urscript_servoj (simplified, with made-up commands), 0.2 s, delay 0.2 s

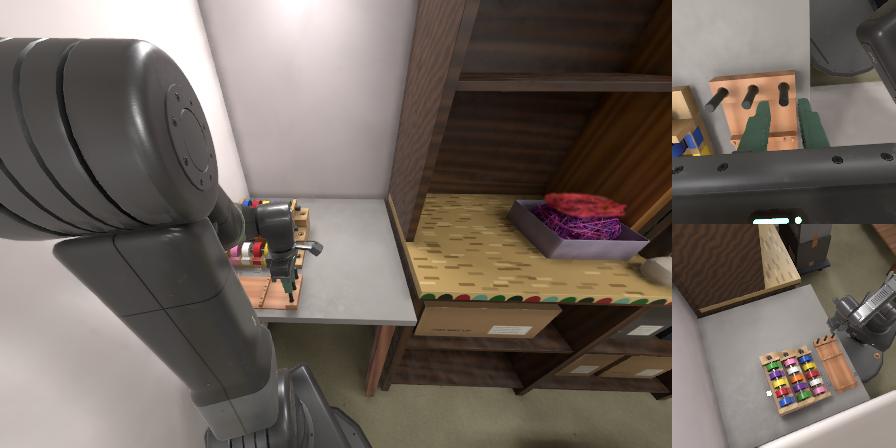R joints 21 11 115 0 55 105, 311 -169 101, 0 0 -100, -81 58 0, 28. Torso joints 469. Base. Camera -98 -49 618, 66 -45 -60, -56 -83 0
servoj([0.3719, 0.1884, 2.0035, -0.0026, 0.9513, 1.8243])
rq_move(191)
set_torso([0.469])
set_base([0.000, 0.000, 0.0000])

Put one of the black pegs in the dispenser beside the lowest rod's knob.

servoj([0.3683, 0.2384, 2.0340, -0.0028, 0.8706, 1.8282])
